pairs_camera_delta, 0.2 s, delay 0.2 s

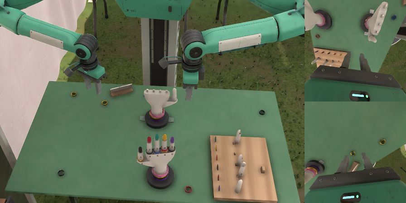R -233 -51 1442, 2 70 72, -82 -40 41, 43. L 127 -28 1254, 1 70 71, 9 -71 70, 29. Base. Camera 1094, -1 -70 -71

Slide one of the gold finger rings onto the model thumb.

R: position x=+31 y=+22 z=+43 rotation rx=+0.6 ry=+9.1 rz=+9.4 | L: position x=+59 y=+62 z=-57 rotation rx=-0.1 ry=+0.1 rz=-0.1 | base forward=+0 left=+0 turn_left=+0.0
